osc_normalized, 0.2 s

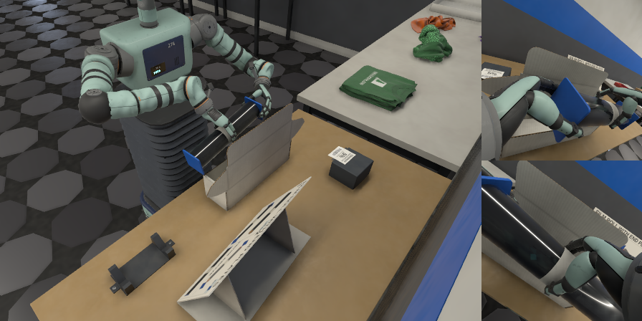R 474 -50 1007, 1 25 -97, 100 1 1, 60, tips 8 2 104, 19 74 105, 5 75 106. L 470 94 1034, -1 -93 -36, -100 0 4, 73, tips 12 4 104, 18 -84 105, 4 -78 106. Base. Camera 1113 -639 1705, -50 52 -69, 73 69 -1

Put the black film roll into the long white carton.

[0.000, 0.000, 0.000, 0.000, 0.000, 0.000, -0.12, 0.000, 0.000, 0.000, 0.000, 0.000, 0.000, 0.000, 0.000, 0.000, -0.003, -0.012, -0.001, -0.003, 0.004, -0.008, -0.42, -0.009, 0.002, -0.006, 0.000, 0.000, 0.000, 0.000, 0.000, 0.000, 0.000, 0.000, 0.000]
